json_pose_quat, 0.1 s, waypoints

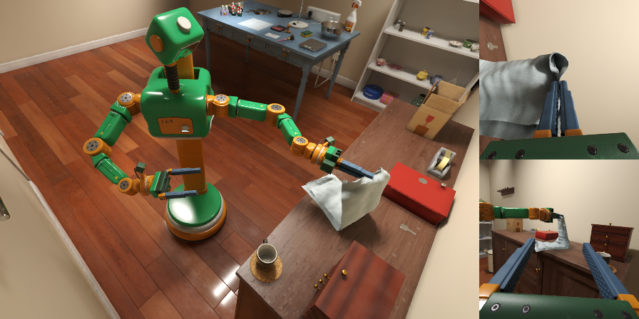R 423 105 940, 6 98 20, 100 -6 0, 80. L 460 632 1009, 60 80 3, -2 -2 100, 3. Camera 908 200 1554, -69 6 -72, 4 100 5
{"right": {"position": [0.423, 0.105, 0.940], "rotation": [0.532, -0.461, -0.434, -0.562], "gripper": 0.080}, "left": {"position": [0.460, 0.632, 1.009], "rotation": [0.228, 0.218, 0.663, 0.679], "gripper": 0.003}}

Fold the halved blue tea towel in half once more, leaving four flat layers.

{"right": {"position": [0.423, 0.105, 0.939], "rotation": [0.527, -0.467, -0.435, -0.561]}, "left": {"position": [0.434, 0.619, 0.998], "rotation": [0.217, 0.230, 0.673, 0.669], "gripper": 0.000}}
